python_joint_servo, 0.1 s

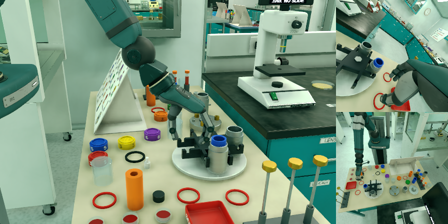R joints 10 33 116 -6 2, 605 -81 144, 2 2 -100, 98 -20 1, 51, tips 15 14 124, 21 80 126, 4 80 125. Torso joints 643. Base. Camera 554 -738 485, 0 92 -39, 100 0 0
arm.servo_j([0.178, 0.570, 2.016, -0.105, 0.033])
arm.gripper.move(0.051)
arm.move_thumb(0.015, 0.014, 0.124)
arm.move_index(0.021, 0.080, 0.126)
arm.move_middle(0.004, 0.080, 0.125)
torso.move(0.643)
base.move(0.000, 0.000, 0.000)

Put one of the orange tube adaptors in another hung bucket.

arm.servo_j([0.250, 0.518, 2.144, -0.175, 0.018])
arm.move_thumb(0.015, 0.013, 0.124)
